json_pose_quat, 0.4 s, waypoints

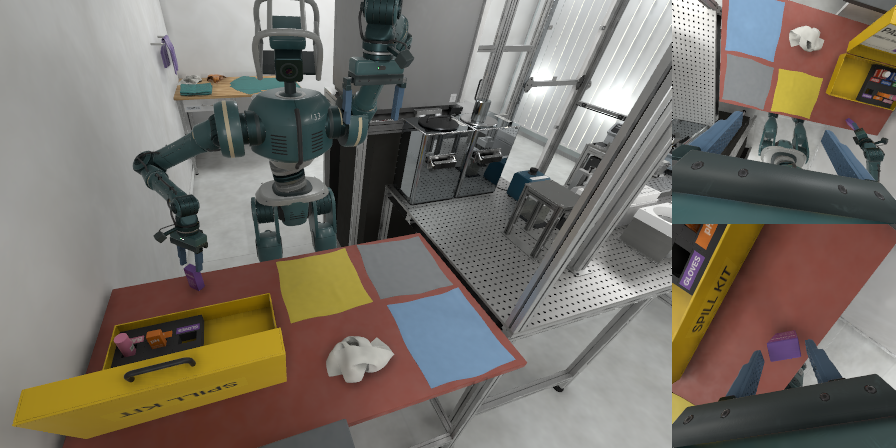R 277 -400 103, 16 -14 -98, -68 -73 -1, 58. L 445 111 606, 0 0 -100, 0 -100 0, 110. Base. Camera 1117 -199 843, -75 26 -60, 30 95 4
{"right": {"position": [0.277, -0.400, 0.103], "rotation": [0.036, 0.925, -0.365, 0.100], "gripper": 0.058}, "left": {"position": [0.445, 0.111, 0.606], "rotation": [0.000, 1.000, 0.001, 0.000], "gripper": 0.110}, "base": [0.000, 0.000, 0.000]}

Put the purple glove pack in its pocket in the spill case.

{"right": {"position": [0.277, -0.400, 0.076]}}
